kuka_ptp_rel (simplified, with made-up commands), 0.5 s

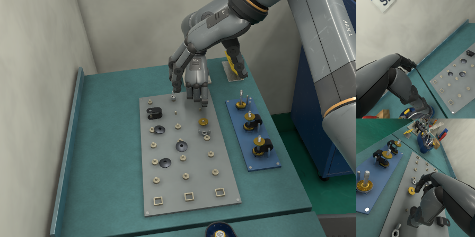R joints 32 63 -50 96 101 -55 -64, 515 -225 54, 1 1 -100, 8 100 1, 23, tips 17 19 108, 26 73 109, 6 44 75, -13 40 67. L joints 53 54 -40 137 49 -104 75, 498 92 368, 0 0 -100, -100 0 0, 96, tips 17 13 122, 29 -106 123, 6 -107 125, -18 -107 121. Torso joints 744. Camera 516 642 753, 7 -75 -66, -100 -1 -8

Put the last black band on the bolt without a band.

R: PTP_REL {A1 10.68, A2 -15.02, A3 1.57, A4 -26.03, A5 1.14, A6 0.34, A7 -15.15}
R: GRIP(22.5)
L: PTP_REL {A1 0.01, A2 0.00, A3 0.04, A4 -0.06, A5 0.04, A6 0.01, A7 -0.05}
